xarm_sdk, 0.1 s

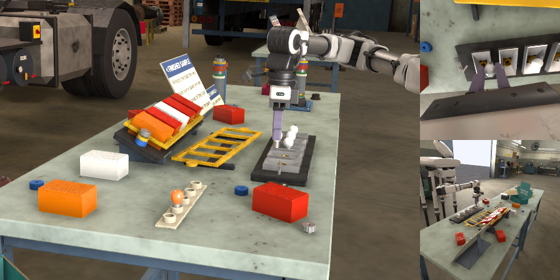R 618 17 97, 0 1 -100, 11 -99 -1, 24. Base. Camera 491 1375 427, 20 -95 -25, -97 -22 4
arm.set_servo_cartesian([618.2, 17.0, 97.3, -179.7, -0.2, 6.4])
arm.set_gripper_position(186)
base.move(0.0, 0.0, 0.0)

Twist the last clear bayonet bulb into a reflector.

arm.set_servo_cartesian([603.7, -19.1, 85.3, -179.7, -0.2, 12.4])
arm.set_gripper_position(143)
base.move(0.1, -0.2, 0.0)
